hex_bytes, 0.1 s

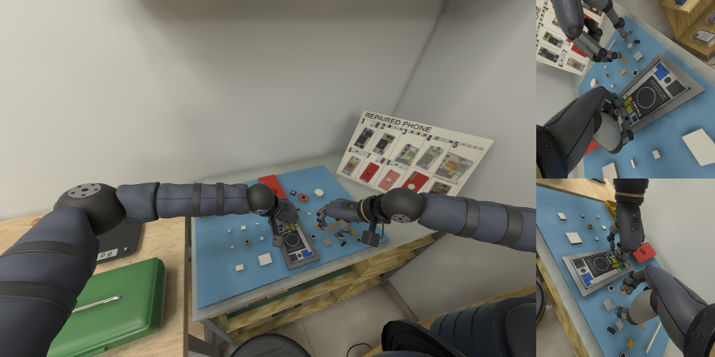R 192 490 297, 0 100 1, -74 0 67, 30, tips 15 25 125, 23 69 125, 6 70 125, -10 40 66, -22 39 60. L 42 531 338, -20 97 17, -93 -13 -35, 1, tips 17 -35 107, 19 -57 109, 7 -43 66, -10 -41 60, -21 -40 54. Base. Camera 1458, 0 68 73, 100 0 0

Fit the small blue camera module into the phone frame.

800800800800800800AF58008008008008008008008008008008008008008008008097FF7FB80880F80FFFF800800800800800800800800800800800800800800800800800800
